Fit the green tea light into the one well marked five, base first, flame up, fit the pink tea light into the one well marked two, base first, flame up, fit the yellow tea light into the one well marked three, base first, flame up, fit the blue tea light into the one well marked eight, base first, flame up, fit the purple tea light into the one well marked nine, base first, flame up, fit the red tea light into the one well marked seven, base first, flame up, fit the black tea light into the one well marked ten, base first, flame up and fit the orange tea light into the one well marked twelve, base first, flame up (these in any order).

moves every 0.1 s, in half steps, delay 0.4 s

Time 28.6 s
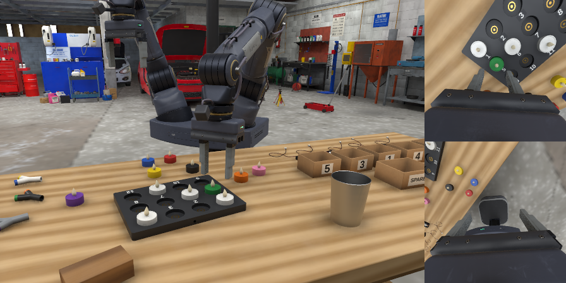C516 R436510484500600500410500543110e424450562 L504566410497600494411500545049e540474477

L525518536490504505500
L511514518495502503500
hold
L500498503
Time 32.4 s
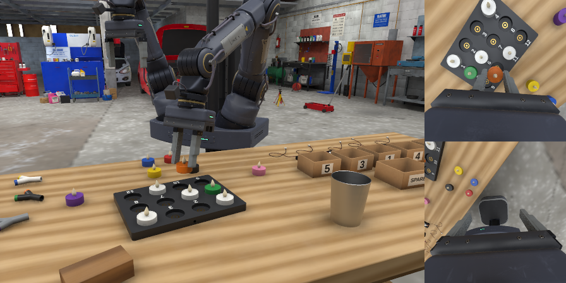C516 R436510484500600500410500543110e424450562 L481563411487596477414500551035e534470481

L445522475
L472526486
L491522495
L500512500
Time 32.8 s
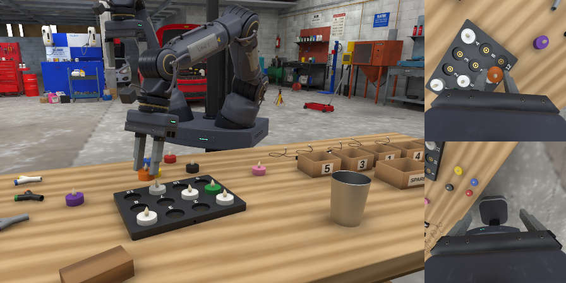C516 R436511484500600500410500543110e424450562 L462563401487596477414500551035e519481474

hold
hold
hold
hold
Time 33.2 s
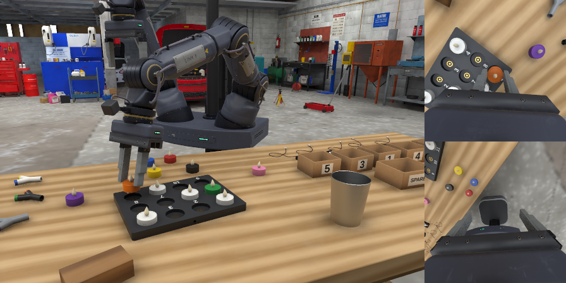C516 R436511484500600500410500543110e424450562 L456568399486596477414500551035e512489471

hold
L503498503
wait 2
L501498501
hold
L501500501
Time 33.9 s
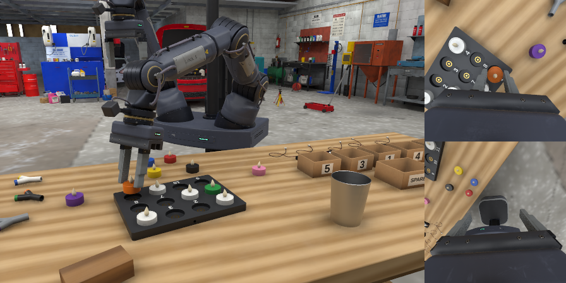C516 R436511484500600500410500543110e424450562 L456569399486596477414500551035e512489471

L501508501
L501518501
L501520501
L500516500
L499512501
L500512503
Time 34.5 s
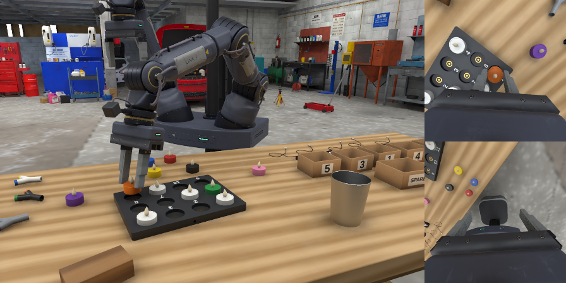C516 R436511484500600500410500543110e424450562 L457569398486596477414500551035e512490471

L500508503
hold
hold
L501500501500500500514
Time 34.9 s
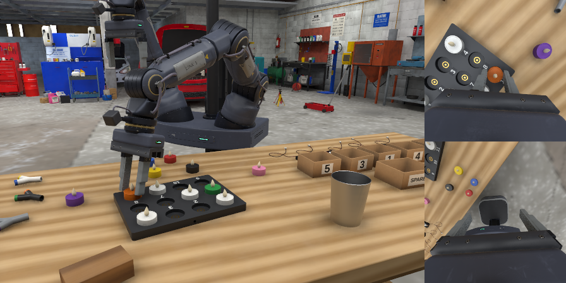C516 R436511484500600500410500543110e424450562 L456573398486596477414500551035e512492470

hold
hold
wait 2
L500496503
hold
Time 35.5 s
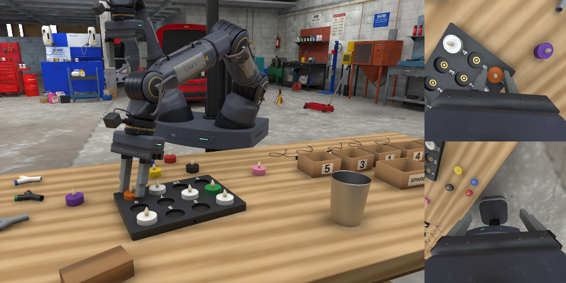C516 R436511484500600500410500543110e424450562 L456574398486596477414500551035e512492470

hold
hold
R488496511 L500476503
R474494523 L499454510500502500500
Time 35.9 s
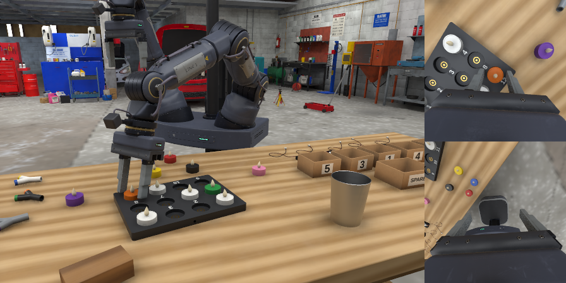C516 R436511484500600500410500543110e424450562 L457574398486596477414500551049e512492470

R455490538 L498446541e519454520
R444488544 L494456578500504500500
R440488546 L493474604500504500500
R443488546 L493488612500504500500
R454492536 L493498615500504500500
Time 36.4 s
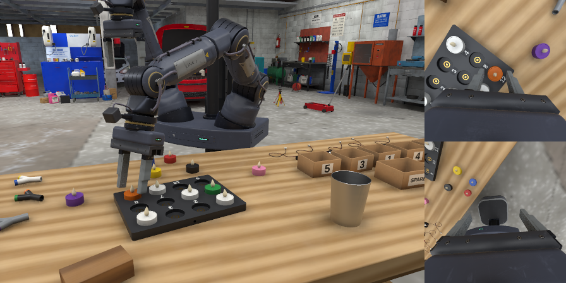C516 R434510486500600500410500543110e423450564 L456570399486596477414500551049e512490471

R469494526 L492498617500506500500
R485496514 L492500614
L492500614503504500500
L493502612501504499500
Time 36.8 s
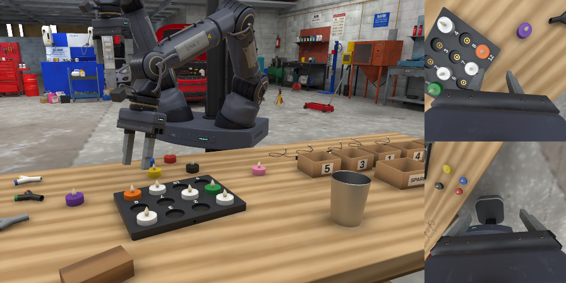C516 R422508495500600500410500543110e420449573 L455564417485596477415500553049e517475479

L493504604500504500500
L494512581500504500500
L497518551
L500516524
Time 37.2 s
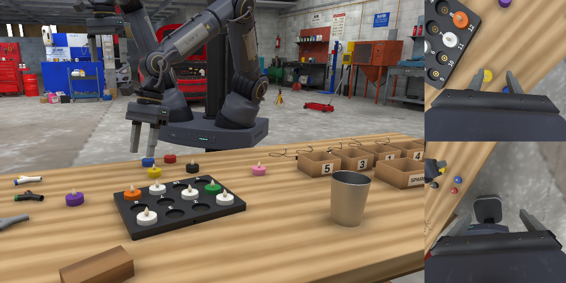C516 R418507498500600500410500543110e419448577 L454564440485596477417500556049e518465489

hold
hold
L501498501
hold
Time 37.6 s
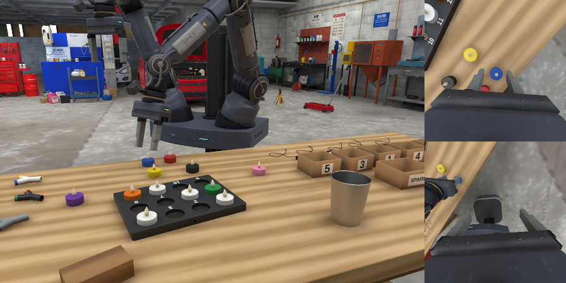C516 R418507498500600500410500543110e419448577 L453567457484596477418500558049e516460496

hold
R500498503 L501498501
R502498504
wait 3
L501522501
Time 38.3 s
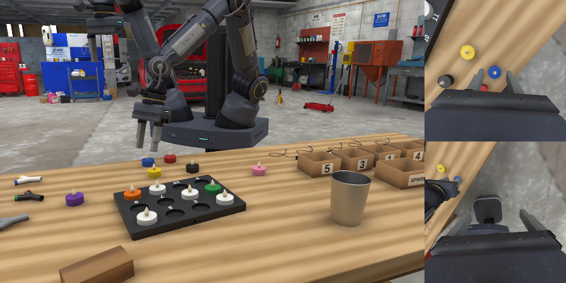C516 R418507498500600500410500543110e419448577 L453568458484596478419500558049e516460496

L501542501
L501546501
L500530503
hold
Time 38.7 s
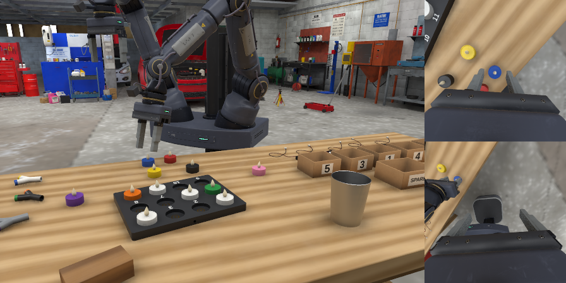C516 R418507498500600500410500543110e419448577 L453568458484596478419500558049e516460496

L501504501
hold
hold
hold
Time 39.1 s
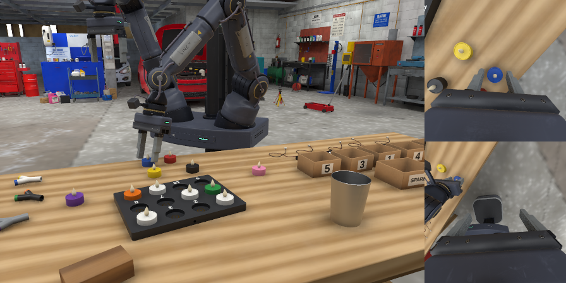C516 R418507498500600500410500543110e419448577 L453576458484596478418500558049e512463494

hold
L501498501500500500460
L501498501500500500460
L501498501500500500460
hold
L501498501500500500461
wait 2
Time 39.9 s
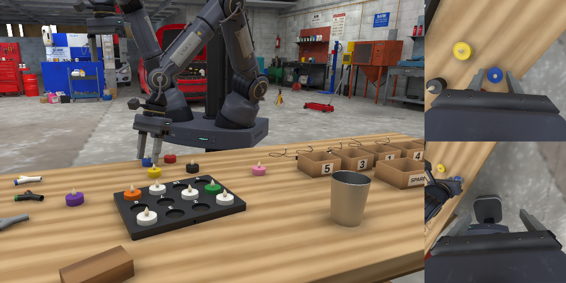C516 R418507498500600500410500543110e419448577 L453576458484596478419500558046e511463494

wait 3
L501476501
L503452494
L507434468
L511434440500498500500
